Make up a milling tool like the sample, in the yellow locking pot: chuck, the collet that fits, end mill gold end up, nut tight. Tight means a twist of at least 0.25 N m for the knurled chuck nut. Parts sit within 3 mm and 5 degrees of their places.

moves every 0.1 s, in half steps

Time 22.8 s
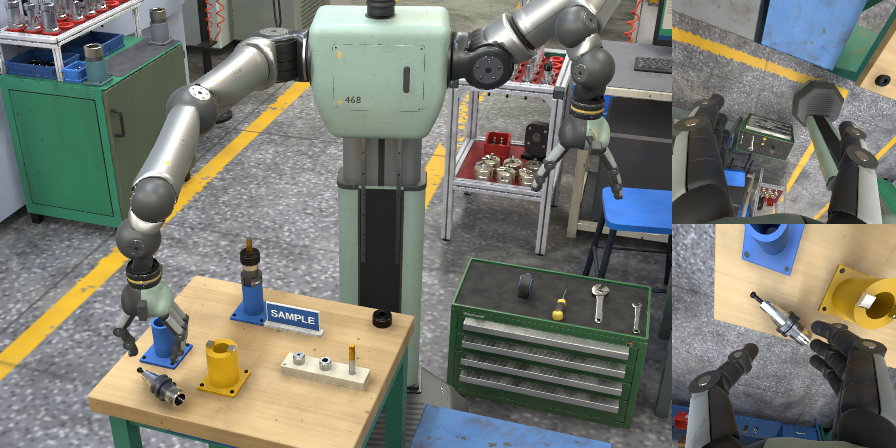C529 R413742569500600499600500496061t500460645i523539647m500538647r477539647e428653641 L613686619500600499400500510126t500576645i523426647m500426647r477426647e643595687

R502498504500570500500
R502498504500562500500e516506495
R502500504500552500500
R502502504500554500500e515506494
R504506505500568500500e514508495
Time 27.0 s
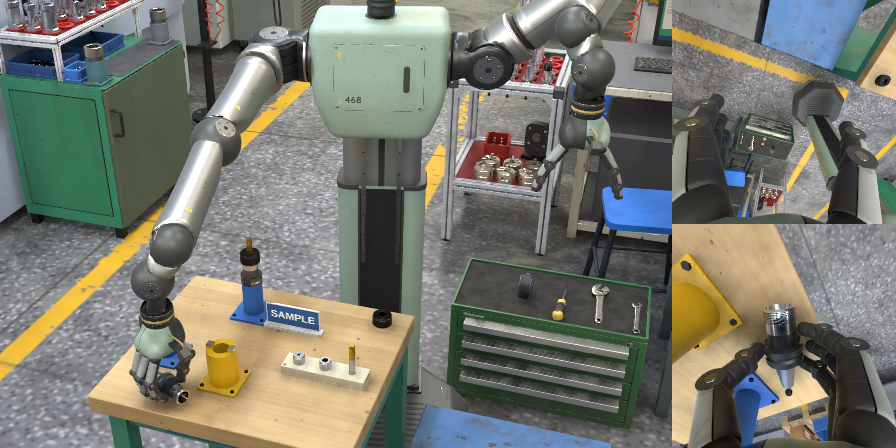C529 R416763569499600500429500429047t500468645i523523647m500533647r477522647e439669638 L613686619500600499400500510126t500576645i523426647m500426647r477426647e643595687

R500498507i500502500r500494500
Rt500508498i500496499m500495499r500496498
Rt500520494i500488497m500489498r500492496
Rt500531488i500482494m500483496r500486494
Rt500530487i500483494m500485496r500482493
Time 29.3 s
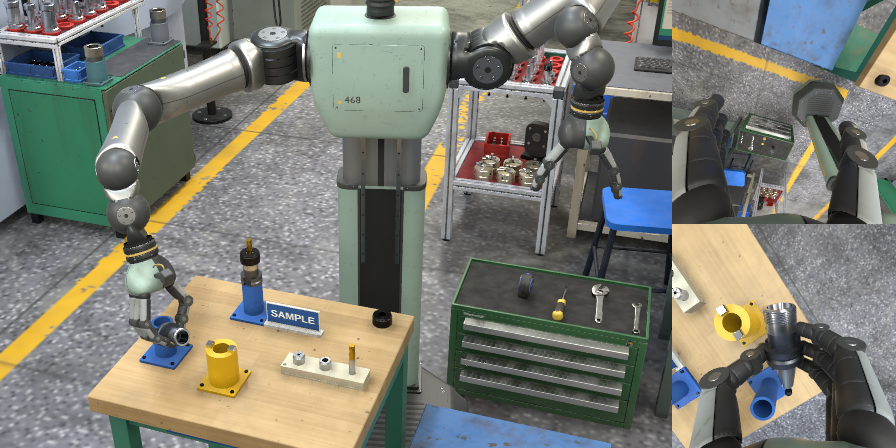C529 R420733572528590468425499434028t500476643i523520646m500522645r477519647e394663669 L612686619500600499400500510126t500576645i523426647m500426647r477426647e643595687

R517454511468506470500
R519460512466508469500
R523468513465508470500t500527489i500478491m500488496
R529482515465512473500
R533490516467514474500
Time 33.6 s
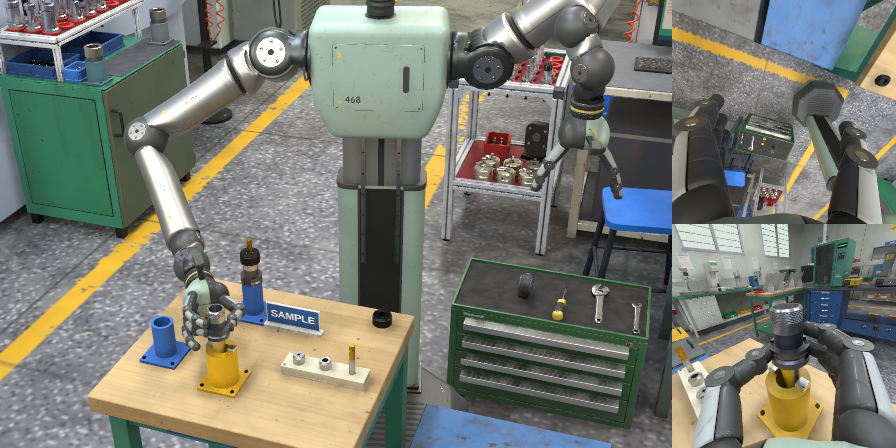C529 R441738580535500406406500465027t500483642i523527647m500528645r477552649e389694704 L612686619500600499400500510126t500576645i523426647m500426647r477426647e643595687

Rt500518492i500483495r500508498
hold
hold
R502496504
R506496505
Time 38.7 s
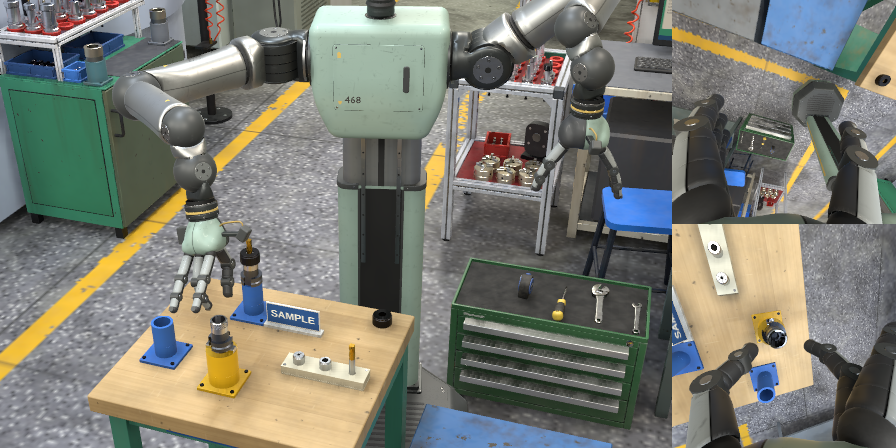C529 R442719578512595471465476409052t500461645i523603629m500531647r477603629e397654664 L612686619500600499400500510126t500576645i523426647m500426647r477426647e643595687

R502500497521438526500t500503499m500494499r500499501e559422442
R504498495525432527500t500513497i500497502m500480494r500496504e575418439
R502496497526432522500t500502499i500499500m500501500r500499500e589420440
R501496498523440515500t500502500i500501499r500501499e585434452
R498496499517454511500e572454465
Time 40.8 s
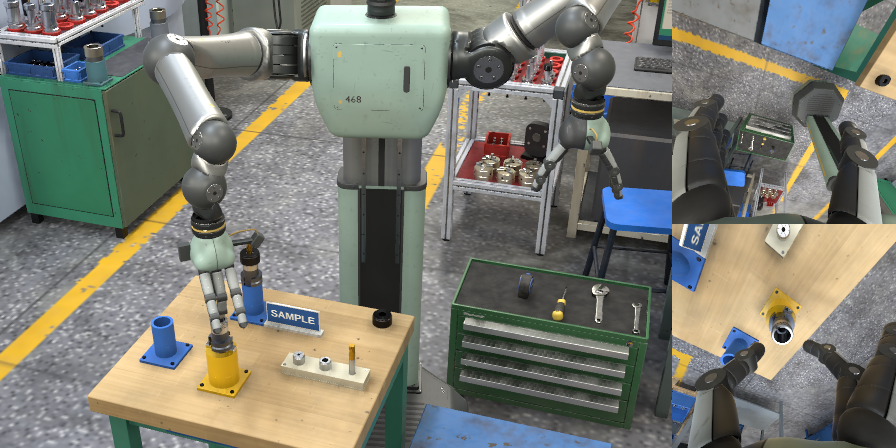C529 R442724578502600495535495406044t500468645i523603629m500530646r477603629e418631649 L613686619500600499400500510126t500576645i523426647m500426647r477426647e643595687

R499552504
R499550502
R499544502
R500526503
R499512504
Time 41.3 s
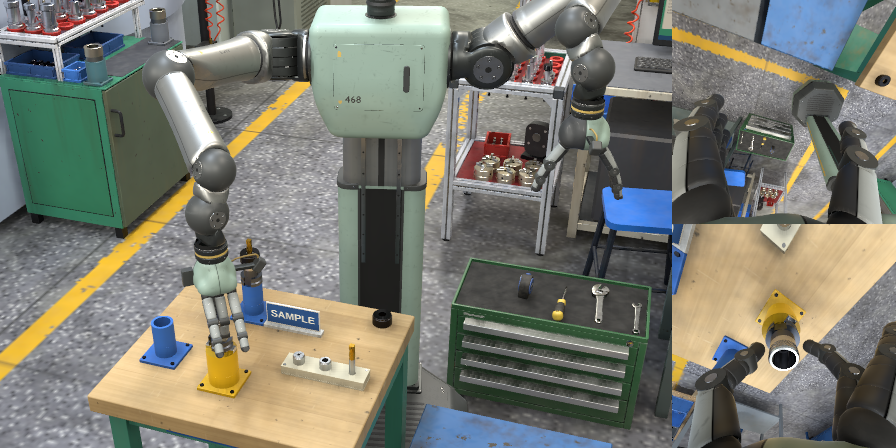C529 R443736578502600495535495406044t500468645i523603629m500530646r477603629e418638648 L613686619500600499400500510126t500576645i523426647m500426647r477426647e643595687

hold
hold
hold
R500500503t500502500m500499500
Rt500505500m500495500
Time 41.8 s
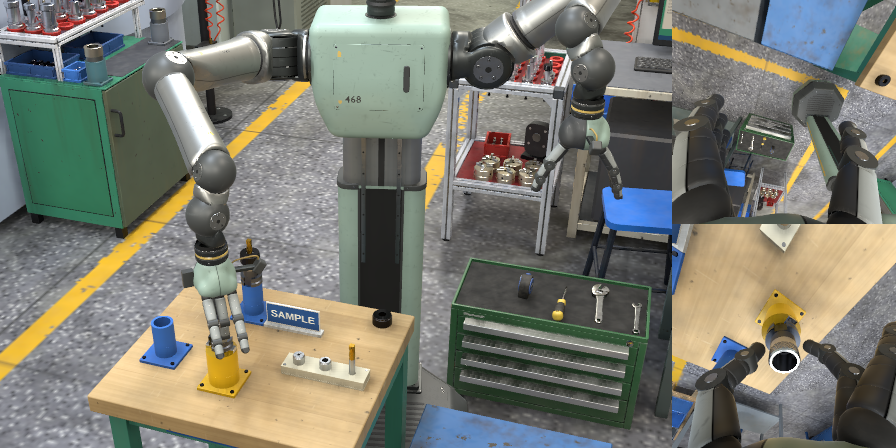C529 R443737578502600495535494406043t500469645i523603629m500530646r477603629e417638648 L613686619500600499400500510126t500576645i523426647m500426647r477426647e643595687

R500500503t500505500
Rt500505500m500495500
Rt500505500m500495500
Rt500505500m500496500
Rt500505500m500496500
Rt500500499m500495500
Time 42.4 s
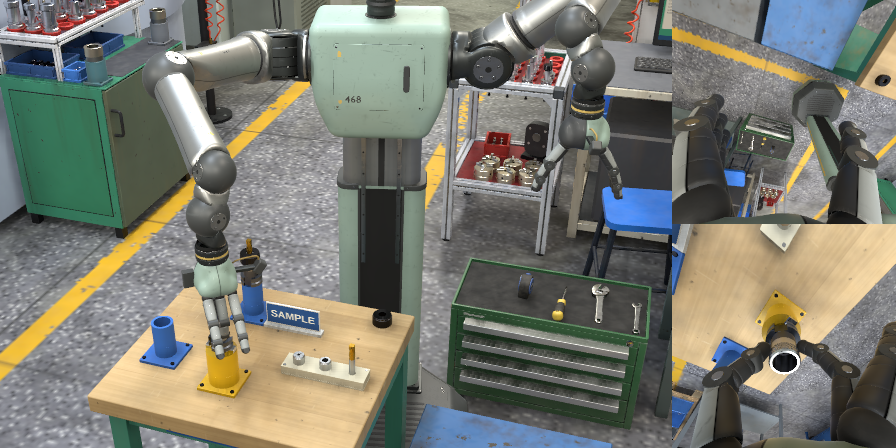C529 R443737578502600495535494406029t500476645i523603629m500522647r477603629e417639648 L613686619500600499400500510126t500576645i523426647m500426647r477426647e643595687

Rt500512496i500497503m500482494r500497503
Rt500525489i500494505m500465482r500494505
Rt500534483i500494505m500455470r500494505
Ri500494505m500456471r500494505
Rt500531485i500494505m500458474r500494505
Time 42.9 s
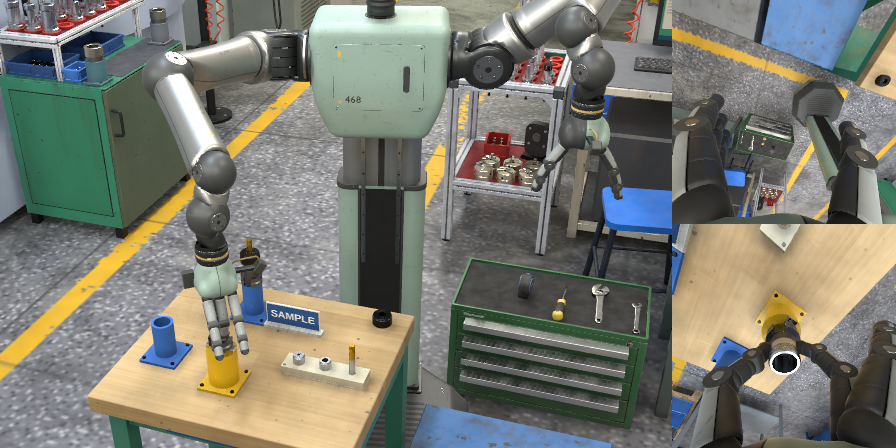C529 R443737578502600495535494406024t500478644i523596635m500520646r477596635e417639648 L613686619500600499400500510126t500576645i523426647m500426647r477426647e643595687

R500496503t500525489i500494505m500464481r500494505
R500494503t500519493i500493505m500472488r500493505
R500492503500502500500t500515495i500494504m500477491r500494504
R500490503500516500500
R500490503500534500500t500518494i500497502m500474489e504500498
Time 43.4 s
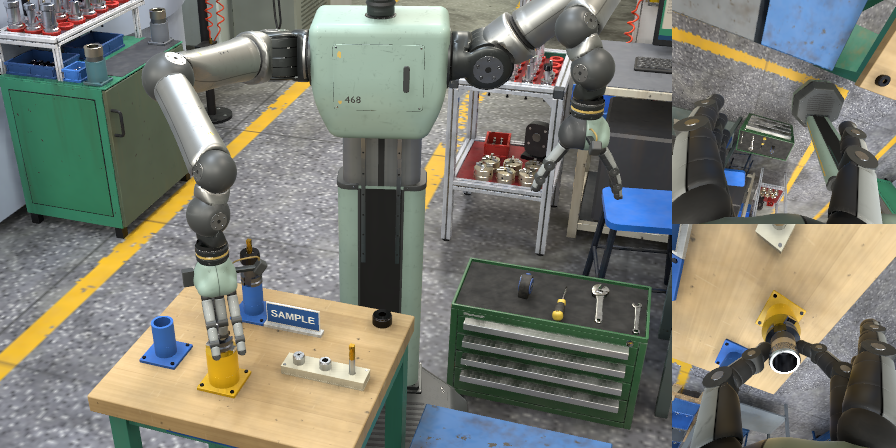C529 R443737578501600495527495404026t500477645i523588641m500520646r477588641e417639648 L613686619500600499400500510126t500576645i523426647m500426647r477426647e643595687

R500492503500548500500t500521492m500470486r500498501e505504496
R500494503500554500500t500524490m500465482e506508495
R500494503499558502500t500527488i500500499m500461478r500498501
R500494503499558502500t500530485i500501499m500458474r500498501
R500494503500552500500t500533483i500499500m500454470r500497501
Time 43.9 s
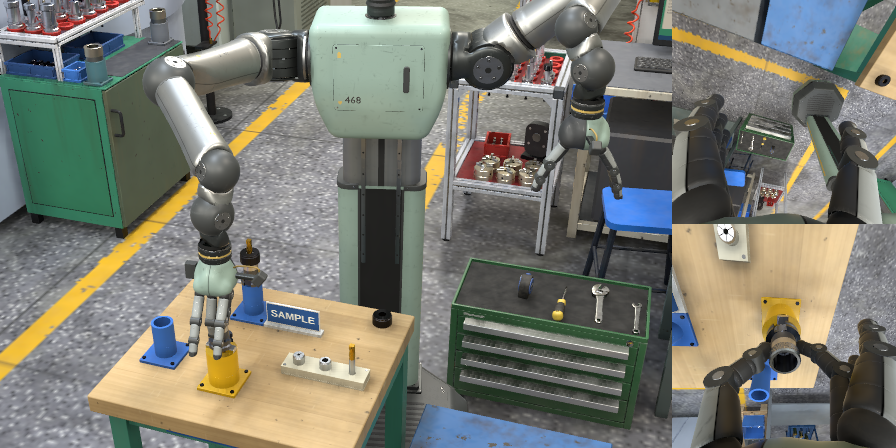C529 R443736578498600495476495403024t500478644i523587641m500520646r477585642e418641647 L613686619500600499400500510126t500576645i523426647m500426647r477426647e643595687

R499496504500542500500i500496502
R500496503500524500500r500497501
R500494503i500495502r500496502
Rt500532484i500496502r500495502
Ri500496502
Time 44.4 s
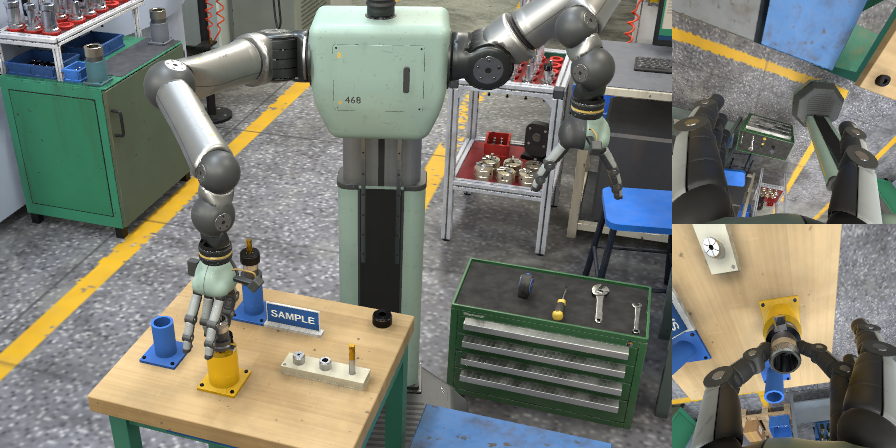C529 R443737578498600496461495408024t500478644i523580644m500520646r477578645e418642647 L613686619500600499400500510126t500576645i523426647m500426647r477426647e643595687

hold
hold
R499494504498502499500
R499496504498508499500
R499500504500510500500
R499504504
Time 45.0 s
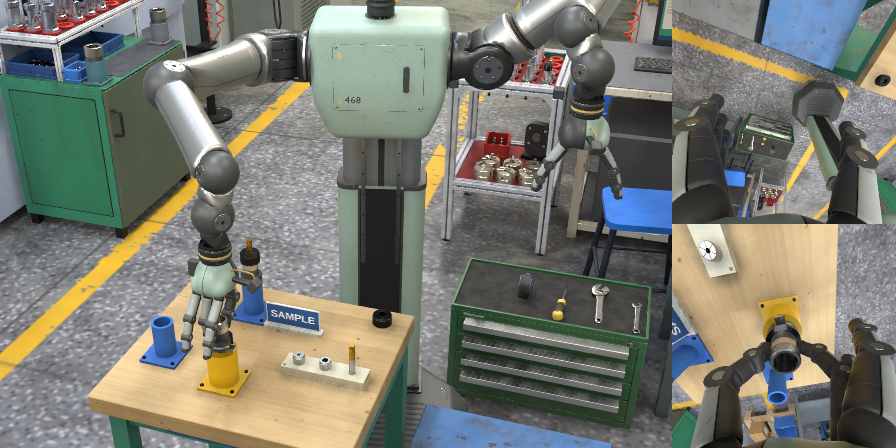C529 R443737578498600495457495410024t500479644i523578645m500520646r477577645e417643647 L613686619500600499400500510126t500576645i523426647m500426647r477426647e643595687

R500504503
R499508504t500530486i500499500m500456473
R499512504t500524489i500497501m500463480r500497501
R500516503t500521492m500467484r500498501
R499500502500500500500t500525489i500499500m500461478r500500501
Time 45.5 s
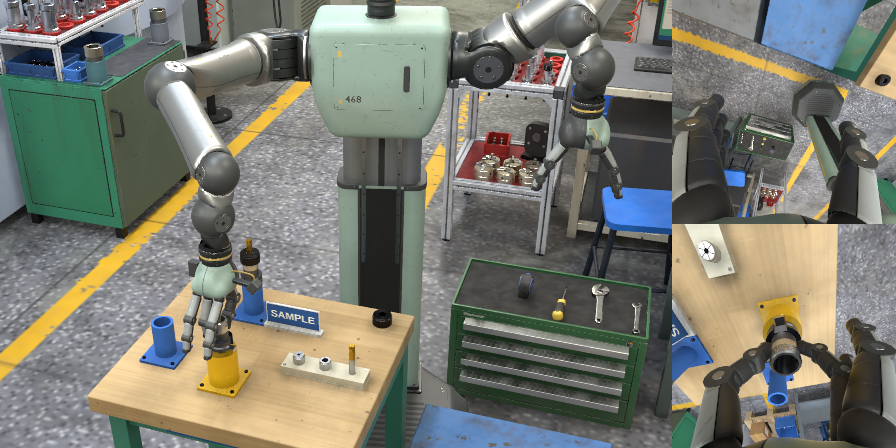C529 R443737578498600495456494410024t500479644i523576646m500521646r477576646e418643647 L613686620500600499400500510126t500576645i523426647m500426647r477426647e643595687

Rt500527488m500459476r500501500
Rt500527487i500501499
Rr500501499
hold
R500500503
R500500503t500530485i500501500m500456472
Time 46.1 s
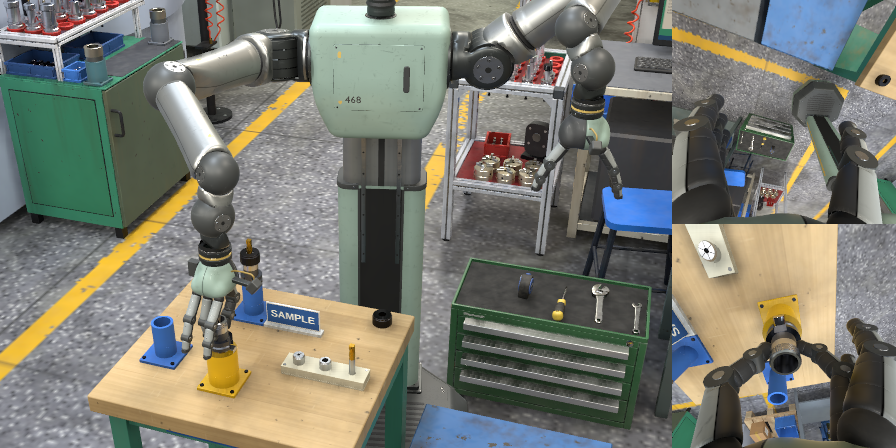C529 R443737578498600495456494410024t500479644i523577645m500520646r477577645e417643647 L613686619500600499400500510126t500576645i523426647m500426647r477426647e643595687

R502500504500504500500t500531484m500454470
R502498504500508500500
R502502504500508500500
R500506503
R500510503
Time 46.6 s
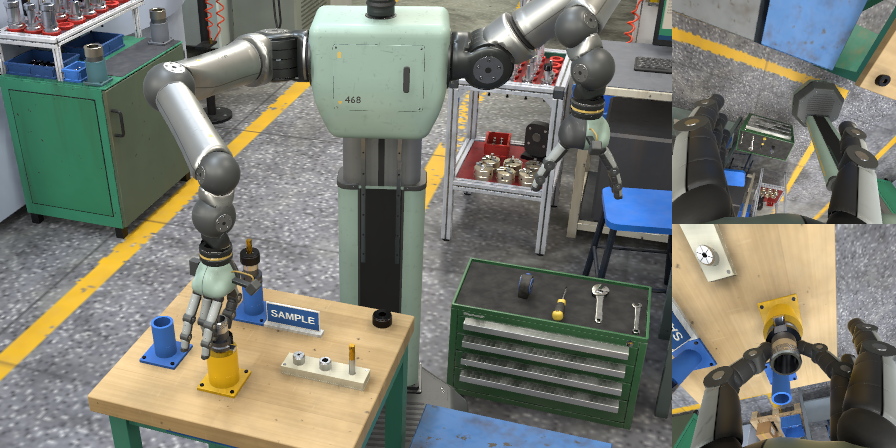C529 R443737578497600495452494412024t500479644i523578645m500520646r477578645e417644647 L613686619500600499400500510126t500576645i523426647m500426647r477426647e643595687

R499498502
R499498502
hold
hold
hold
hold
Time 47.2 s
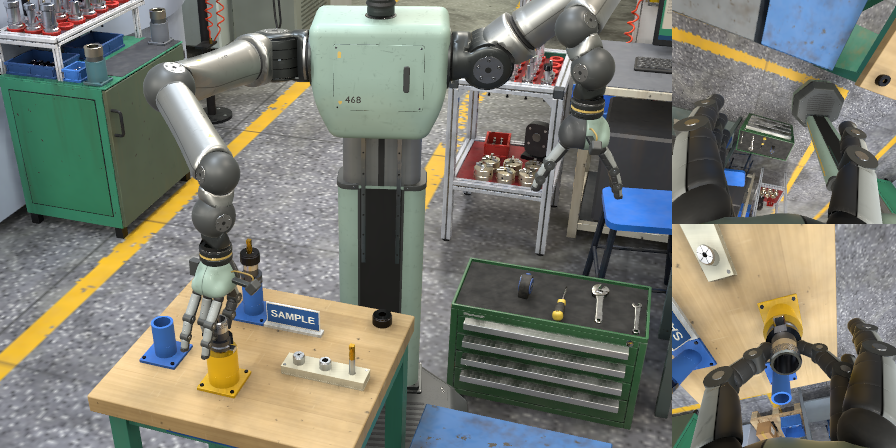C529 R443737578497600495452494412024t500479644i523578645m500521646r477578645e417644647 L613686619500600499400500510126t500576645i523426647m500426647r477426647e643595687

hold
R500498503
R499496502
R499498502t500528487m500457474r500499500
R499504502t500522491i500497501m500463481r500497501
R499508502t500516494i500495502m500471487r500495502
R499512502t500515495i500497501m500473488r500498501
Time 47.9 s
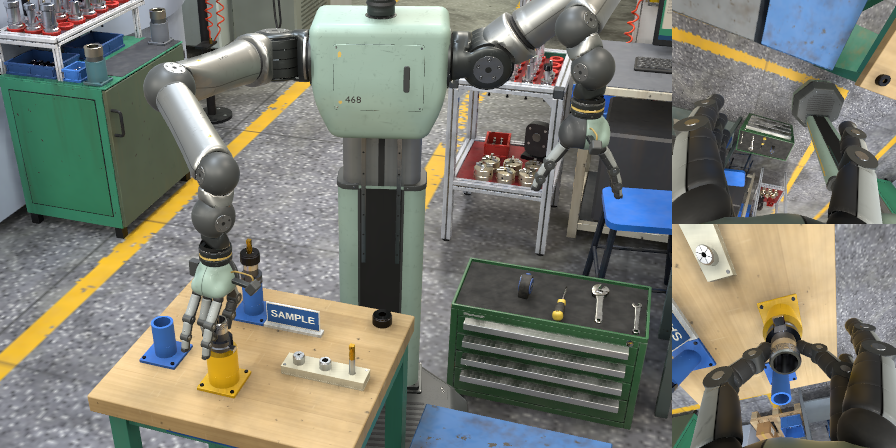C529 R443738578497600495452494412025t500478644i523575646m500520646r477574646e417644647 L613686620500600499400500510126t500576645i523426647m500426647r477426647e643595687

R499516502t500519493i500501500m500469485r500501500
R500508503t500523490m500465481
R499510504t500527488i500502499m500462478r500502499
R499498502t500531485i500501499m500456472r500502499
R499498502t500532484m500454470
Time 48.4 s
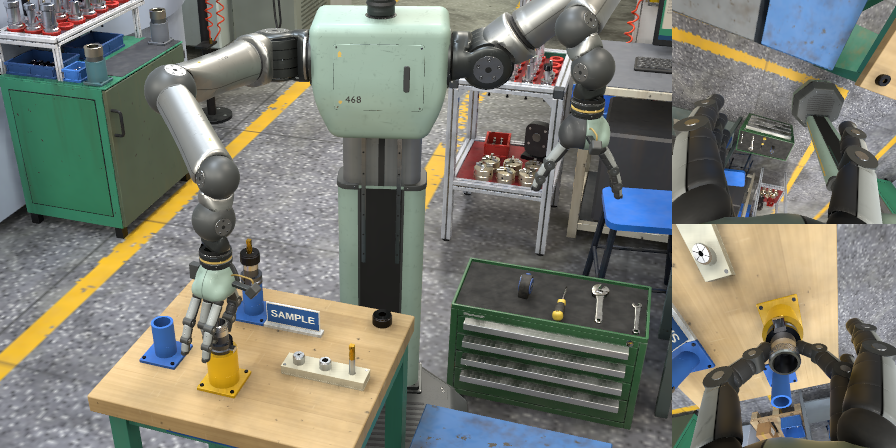C529 R443739578497600495452495412024t500478644i523576645m500520646r477577645e418645647 L613686619500600499400500510126t500576645i523426647m500426647r477426647e643595687

Ri500501500
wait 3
Rt500526488m500461478
Rt500510497m500484494
Rt500499500m500500501
Rm500501500
R499498504
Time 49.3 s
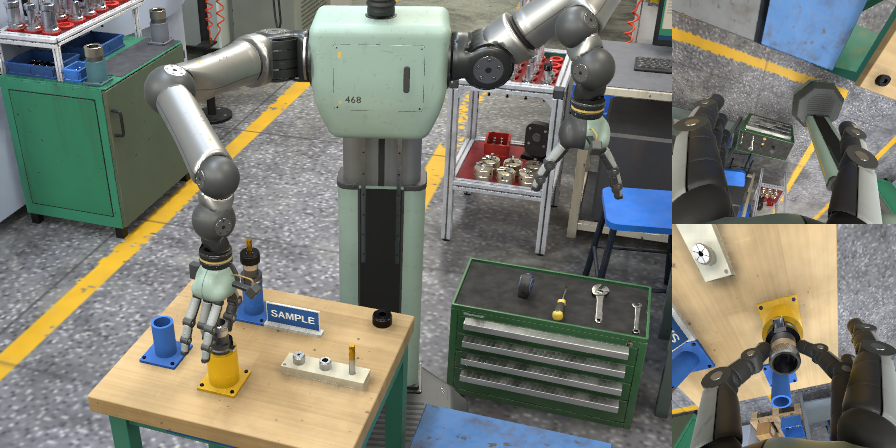C529 R443739578497600495452494412029t500476644i523577645m500522646r477577645e418645647 L613686619500600499400500510126t500576645i523426647m500426647r477426647e643595687

R499494504t500499500
R499476502t500498500m500501500
R502458501t500493500i500507496m500506500r500507497e510472497
R509452505500498500500t500491500i500514492m500508500r500516491e511462499
R524458505500496500500t500494500i500514492m500506500r500516491e515468497
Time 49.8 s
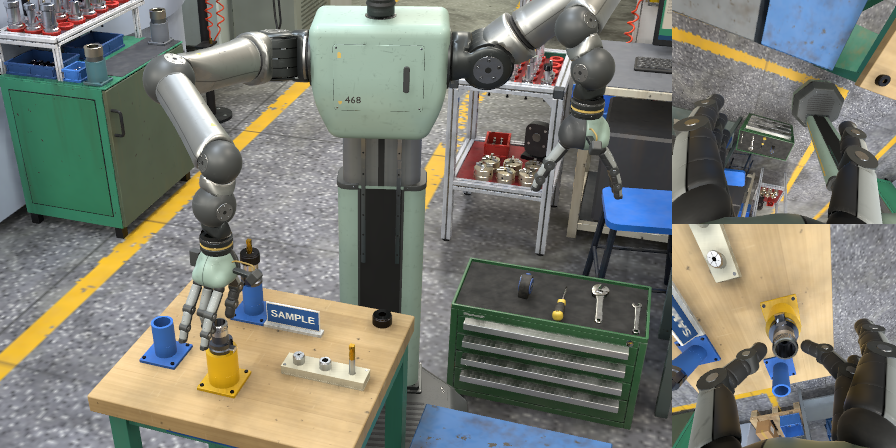C529 R443732578498600495453494412039t500471645i523583642m500527646r477584642e418640647 L613686619500600499400500510126t500576645i523426647m500426647r477426647e643595687

R552474507500492500500i500513492r500515490
R582494508500486500500i500510493r500510492
R602510508500480500500i500509493r500507494
R608522510502476501500i500507495r500505496
R607532512500476500500e566514467
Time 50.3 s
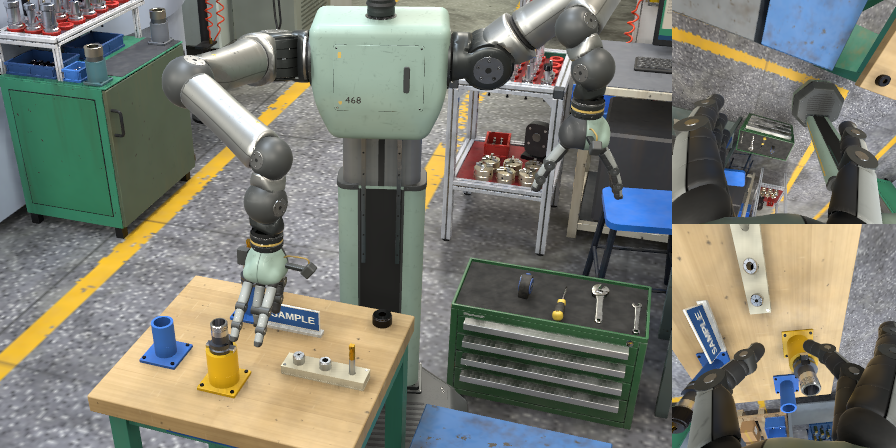C529 R469733580498600495469495405045t500468645i523601630m500530646r477602630e428639642 L613686619500600499400500510126t500576645i523426647m500426647r477426647e643595687

R603538511500476500500i500502498e565516472
R597546512498478499500e566524473
R584550509498482499500
R556546505498488499500
R528540504500492500500
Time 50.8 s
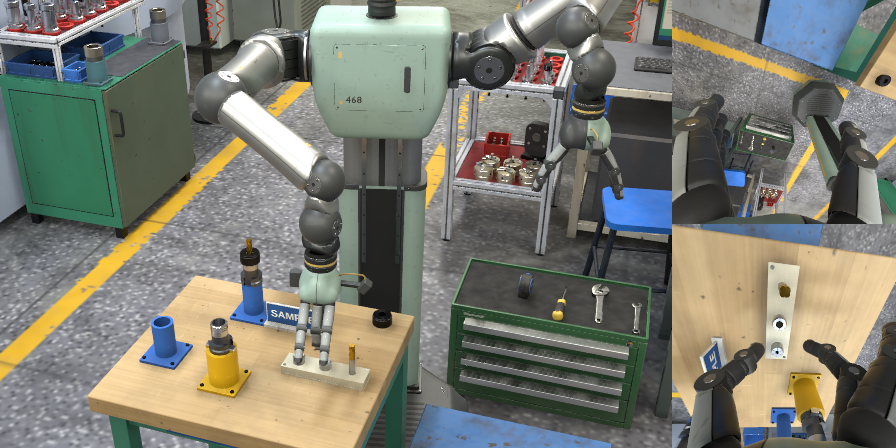C529 R491745582499600494484494401045t500468645i523602629m500530646r477602629e443645636 L613686619500600499400500510126t500576645i523426647m500426647r477426647e643595687

R508524503
R502510504
R498502503
hold
hold
hold
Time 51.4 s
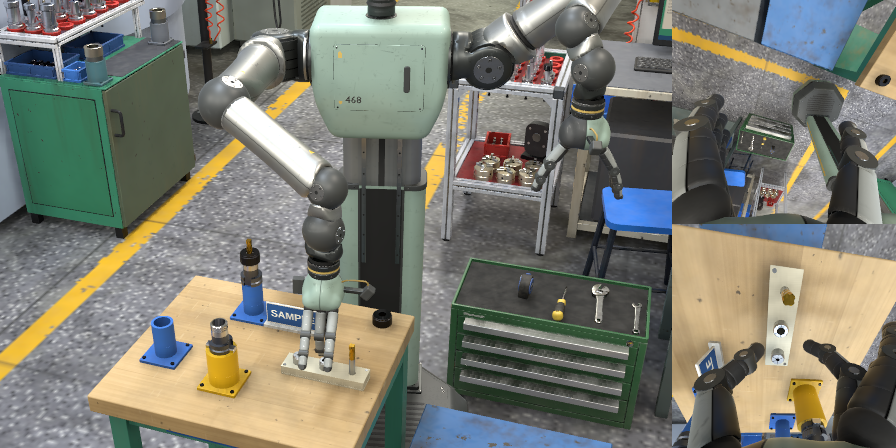C529 R491748582499600495486494401045t500468645i523602629m500530646r477602629e445647635 L613686619500600499400500510126t500576645i523426647m500426647r477426647e643595687

R500520503t500503500m500497500
R502542504500500497500t500504500m500495500
R502552504t500504500
R498548503t500507498i500498502m500489497r500498501
R500532503t500501500i500501500m500499500r500501500
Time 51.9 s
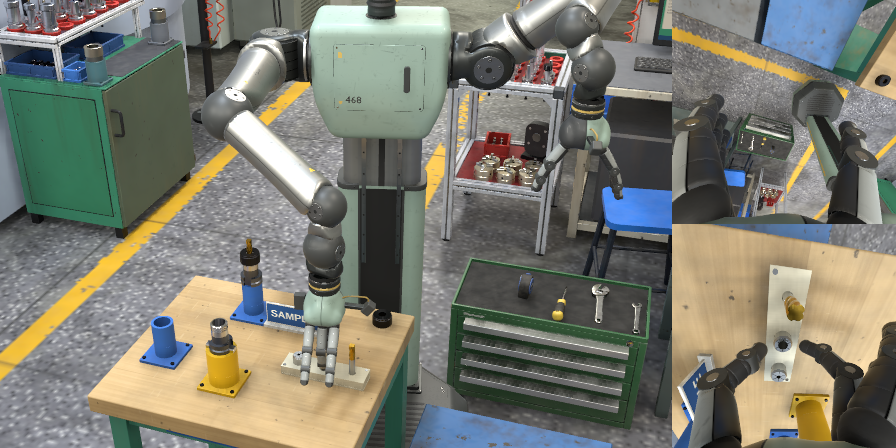C529 R492757582500600495485495401037t500471645i523602629m500526646r477602629e446654635 L613686619500600499400500510126t500576645i523426647m500426647r477426647e643595687

R500514503t500503500i500500501m500495499r500501500
Rt500499501i500501500m500504501
R498500503m500503501
Rm500504501
Rr500501499
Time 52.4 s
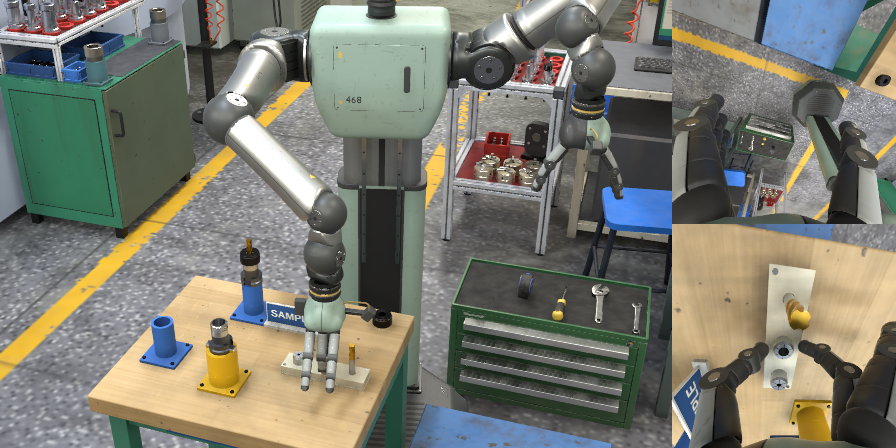C529 R492760582500600495485495401034t500473645i523602629m500525646r477601631e446655635 L613686619500600499400500510126t500576645i523426647m500426647r477426647e643595687

Rr500502498
hold
Rt500503500m500497500
R498498503t500505500m500495500r500502498
R496498502
Rt500504500m500495500r500502498
Rt500504500m500495500
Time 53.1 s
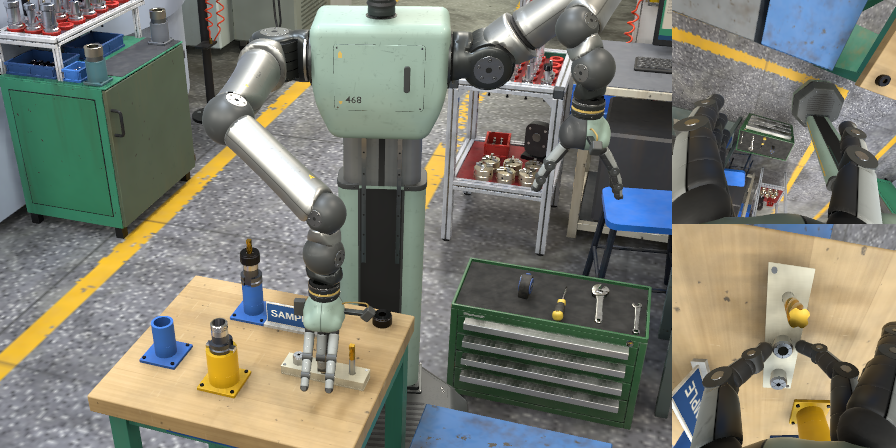C529 R492760582500600495485495401025t500477645i523602629m500520646r477600631e446655635 L613686619500600499400500510126t500576645i523426647m500426647r477426647e643595687

Rt500504500m500495500
Rt500504500m500495500
Rt500501500m500497499
Rt500505498i500497503m500492497r500500499
Rt500509497i500494505m500487495r500497503
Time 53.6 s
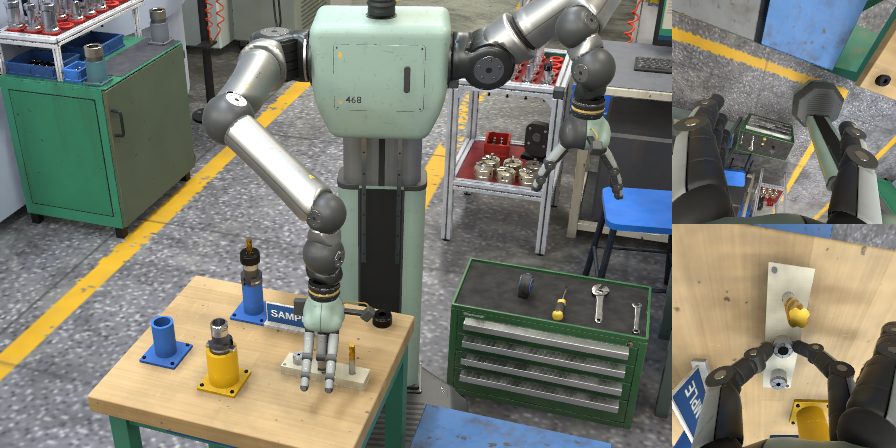C529 R492760582500600495485495401020t500480645i523601630m500517646r477599633e446655635 L613686619500600499400500510126t500576645i523426647m500426647r477426647e643595687

Rt500509496i500494505m500486494r500494505
Rt500510497i500494505m500486495r500494504
R499488504i500494505r500494504
R499472504i500493505m500486495r500495503
R492450501r500493504e494464501
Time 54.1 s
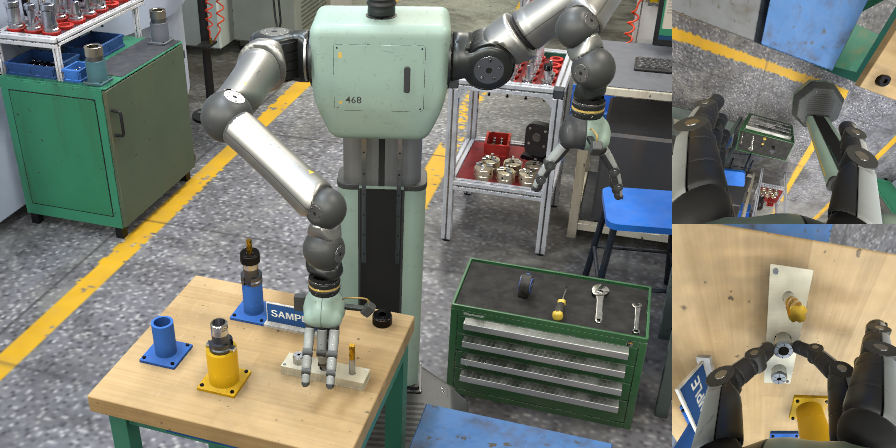C529 R492756582500600495486495401019t500480645i523591639m500517646r477590639e445654635 L613686619500600499400500510126t500576645i523426647m500426647r477426647e643595687

R478426499
R458410498i500495503r500493504
R437410500i500495503r500494503
R417416497
R407428497i500496502r500496502
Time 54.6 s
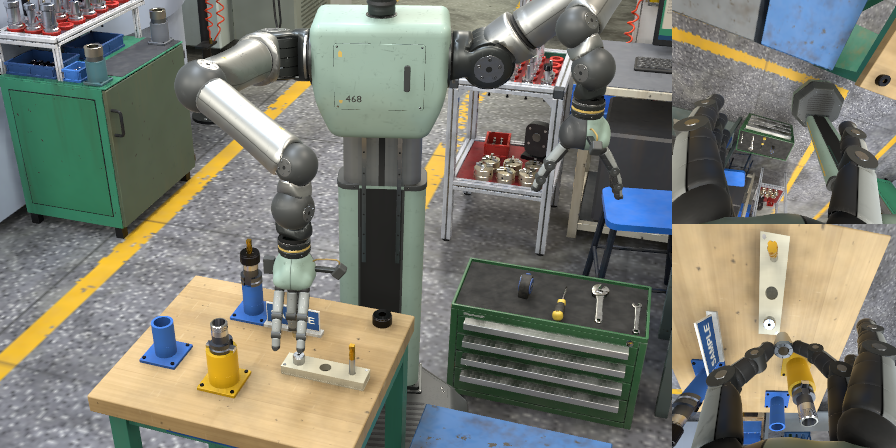C529 R479736581500600494486494401019t500480645i523585642m500517646r477581644e434640639 L613686619500600499400500510126t500576645i523426647m500426647r477426647e643595687

R402438496e455462526
R398446495e459464527
R396454494i500497501r500498501
R398464495
R414480497i500497501
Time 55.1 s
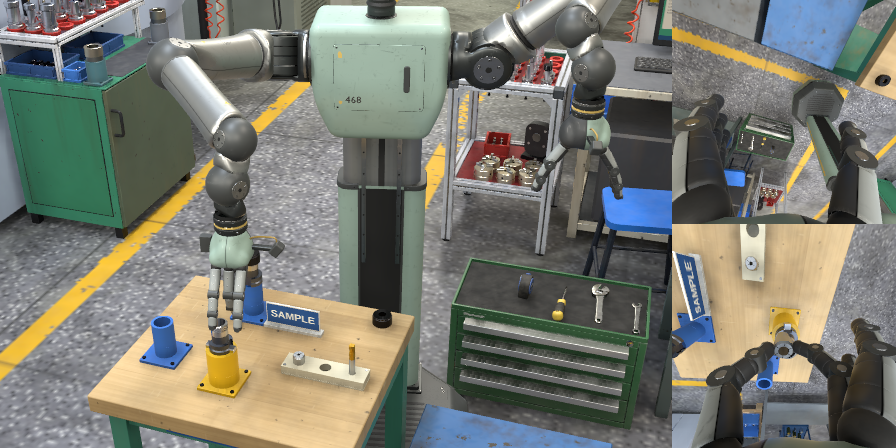C529 R449722579500600494486494401019t500480645i523580644m500517646r477578645e420632648 L613686619500600499400500509126t500576645i523426647m500426647r477426647e643595687

R440496499i500497501
R464504500
R486506502
R497504500
hold
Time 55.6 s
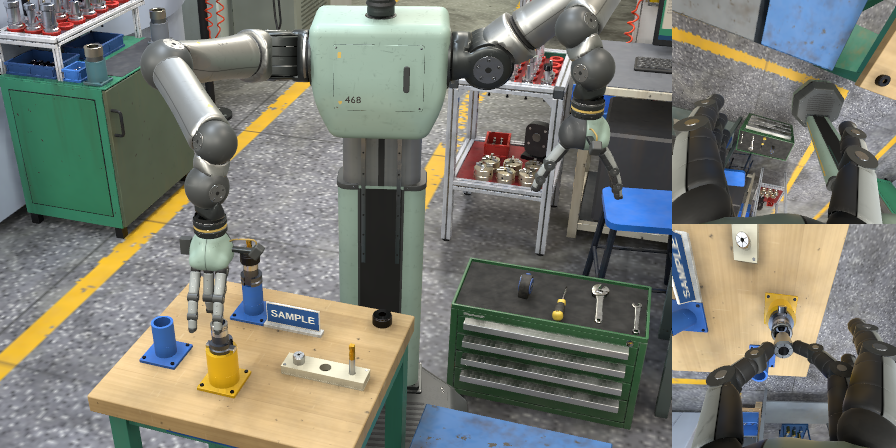C529 R442723578500600494486494401019t500480645i523578645m500517646r477578645e417633649 L613686619500600499400500510126t500576645i523426647m500426647r477426647e643595687

hold
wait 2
R500502503
R502508504
R502510504
R500510503
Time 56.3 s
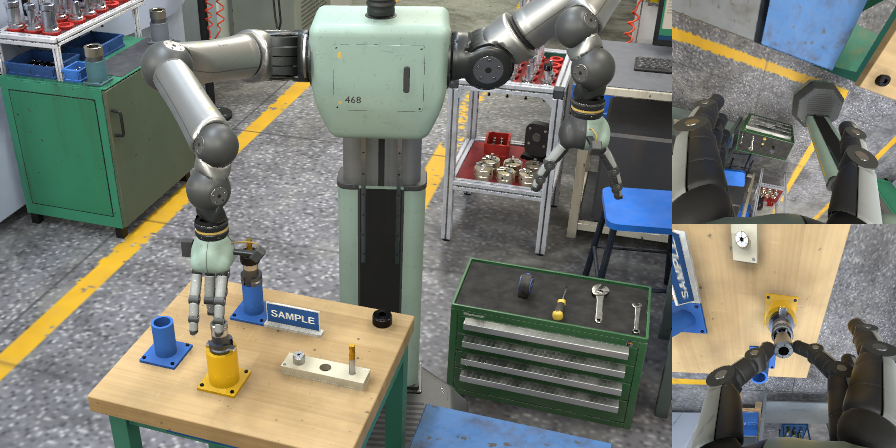C529 R443725578499600494486494401019t500480645i523578645m500517646r477578645e417634649 L613686619500600499400500510126t500576645i523426647m500426647r477426647e643595687

R499510502
R499508502
R500508503
R500510503
R499510504
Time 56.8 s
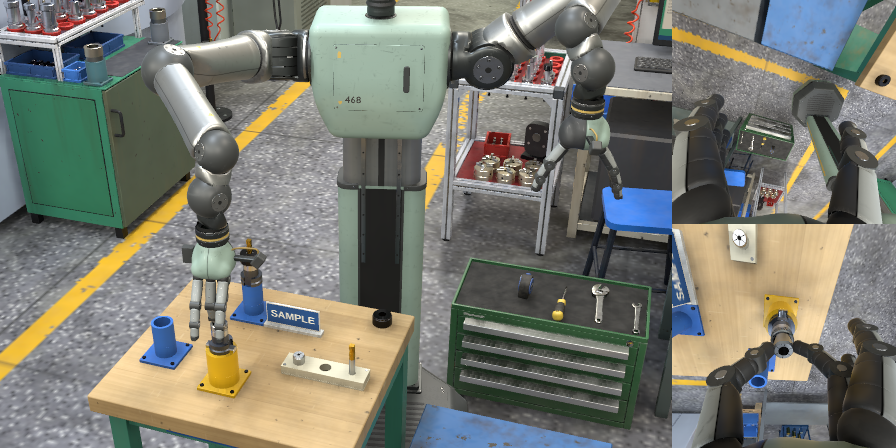C529 R443728578500600494486494401019t500480645i523578645m500517646r477578645e417636649 L613686619500600499400500510126t500576645i523426647m500426647r477426647e643595687

R498508503
R498508503
R500510503
R500510503
R499508502
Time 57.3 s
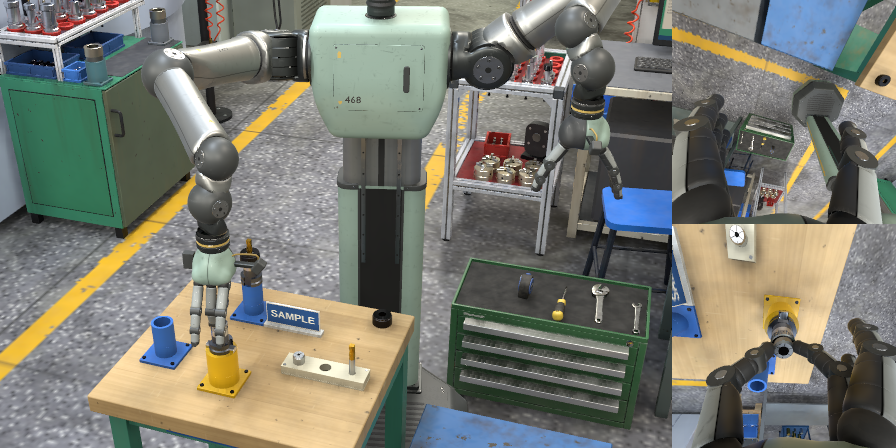C529 R443731578499600495486495401019t500480645i523578645m500517646r477578645e417637648 L613686619500600499400500510126t500576645i523426647m500426647r477426647e643595687

R500508503
R500496503
hold
hold
hold
